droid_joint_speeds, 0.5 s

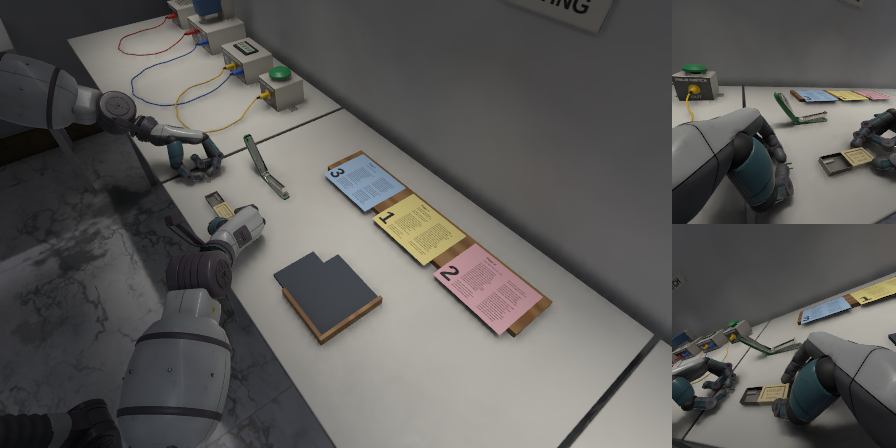R joints 26 17 -49 108 6 -36 82, 542 200 799, 6 84 -55, 100 -7 -1, 15, tips 22 34 153, 23 83 155, 9 54 85. L joints 22 71 -38 99 121 -18 -18, 568 374 782, 2 -62 -78, -100 7 -7, 0, tips 24 -44 133, 27 -68 136, 9 -54 87. Torso joints 513. Base. Camera 366 -424 1453, 41 53 -75, 79 -61 0

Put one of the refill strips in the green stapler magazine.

[0.00, 0.00, 0.00, 0.00, 0.00, 0.00, 0.00, 1.00, 0.000, 0.000, 0.000, 0.000, 0.000, 0.000, 0.000, 0.000, 0.000, 0.01, 0.06, 0.00, 0.06, -0.01, 0.01, 0.06, 1.00, 0.000, 0.000, 0.000, 0.000, 0.000, 0.000, 0.000, 0.000, 0.000, 0.000, 0.000, 0.000, 0.000]
